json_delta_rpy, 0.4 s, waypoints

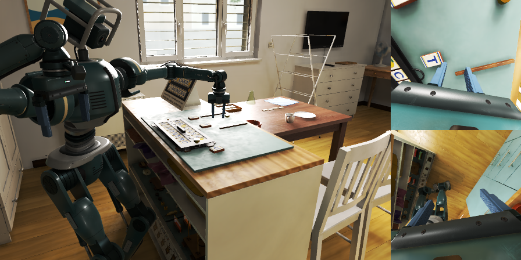R 301 -361 297, 0 0 -100, 0 -100 0, 110. L 409 508 72, -1 -1 -100, 94 34 -1, 42. Base. Camera 844 -829 522, -37 86 -36, 92 39 0

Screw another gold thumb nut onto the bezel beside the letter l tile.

{"right": {"position": {"x": 0.2, "y": 0.0, "z": -0.2}}, "left": {"position": {"x": 0.6, "y": 78.5, "z": 0.2}, "rotation": {"roll": 0.3, "pitch": 0.1, "yaw": 41.6}}}
